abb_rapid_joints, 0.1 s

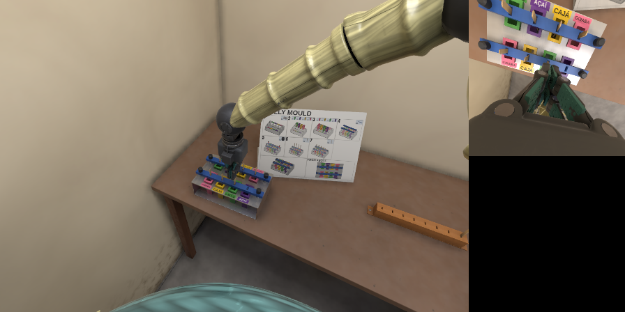R joints 124 -7 50 103 119 45 90, 603 221 193, 7 1 -100, -6 -100 -1, 1. Torso joints 728. Base. Camera 126 30 780, 66 26 -71, 37 -93 0
MoveAbsJ [123.8,-6.7,49.7,102.8,119.4,45.0,89.5], vmax, fine, tool0;
g_MoveTo 0.9;
Set_torso [728.4];
Set_base [0.0,0.0,0.0];

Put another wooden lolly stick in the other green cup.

MoveAbsJ [122.6,-8.7,47.2,102.5,118.4,42.0,90.5], vmax, fine, tool0;
g_MoveTo 0.0;
